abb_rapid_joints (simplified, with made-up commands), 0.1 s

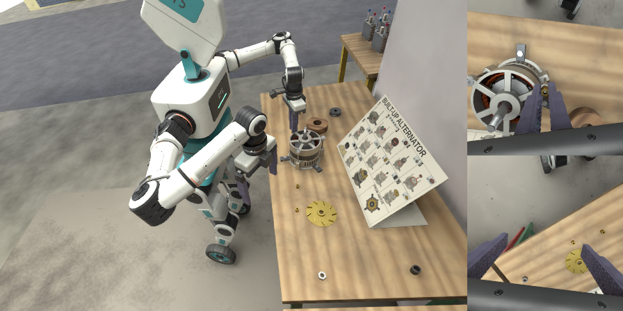R joints 117 68 -93 119 -70 104 -103, 359 -299 248, 0 0 -100, 40 91 0, 128. L joints 94 36 -91 112 -86 90 -73, 404 120 132, 0 0 -100, -51 86 0, 12. Torso joints 393. Base. Camera 521 -756 887, -32 63 -71, 94 29 -16
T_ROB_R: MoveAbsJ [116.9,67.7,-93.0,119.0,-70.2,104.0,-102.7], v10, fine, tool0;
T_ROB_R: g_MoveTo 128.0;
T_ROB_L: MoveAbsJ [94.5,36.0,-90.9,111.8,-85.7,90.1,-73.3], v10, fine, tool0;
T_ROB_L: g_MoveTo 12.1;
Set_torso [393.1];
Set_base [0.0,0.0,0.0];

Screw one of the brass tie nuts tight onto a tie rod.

T_ROB_L: MoveAbsJ [94.4,36.0,-90.9,111.8,-85.7,90.1,-72.9], v10, fine, tool0;
T_ROB_L: g_MoveTo 22.1;
Set_base [0.1,-0.1,0.0];
